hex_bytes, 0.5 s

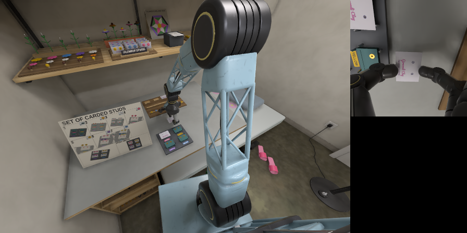R -24 664 605, -2 100 5, -47 -5 88, 38, tips 0 -32 158, 30 122 159, 0 29 160, -30 121 160. Base. Camera 1496, 0 72 69, 100 0 0

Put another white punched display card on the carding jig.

7F64437F27DF8007FEC0F800800800800800800800800800800800800800800800
